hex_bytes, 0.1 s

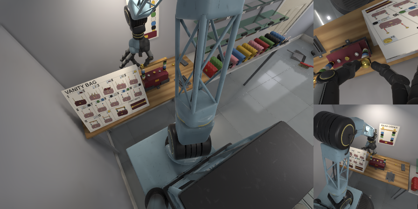R -94 567 636, 0 100 0, -100 0 -8, 24, tips 0 -25 175, 30 125 157, 0 23 177, -30 124 157. Camera 799, 0 86 51, 100 0 0

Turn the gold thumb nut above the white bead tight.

7FF7FD80B800800874E238008008008008008008007EA806800800800
